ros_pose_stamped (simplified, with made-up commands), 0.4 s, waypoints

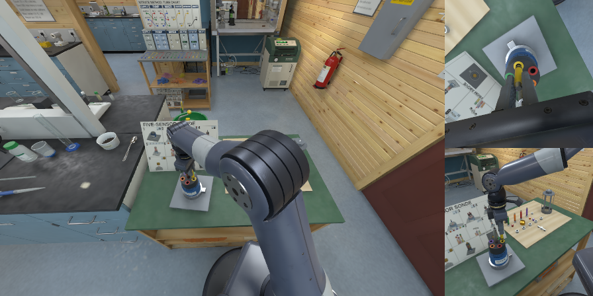R 228 500 224, 0 0 -100, -97 -23 0, 13. Base. Head 33 49. Camera 6 198 774, 56 36 -75, 54 -84 0
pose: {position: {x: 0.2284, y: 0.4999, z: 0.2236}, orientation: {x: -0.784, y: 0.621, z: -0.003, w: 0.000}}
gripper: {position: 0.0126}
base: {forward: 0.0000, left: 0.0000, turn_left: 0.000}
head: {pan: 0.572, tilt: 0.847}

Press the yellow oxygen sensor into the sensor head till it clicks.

pose: {position: {x: 0.2283, y: 0.4994, z: 0.2136}, orientation: {x: -0.784, y: 0.621, z: -0.002, w: 0.000}}
gripper: {position: 0.0000}
head: {pan: 0.570, tilt: 0.847}
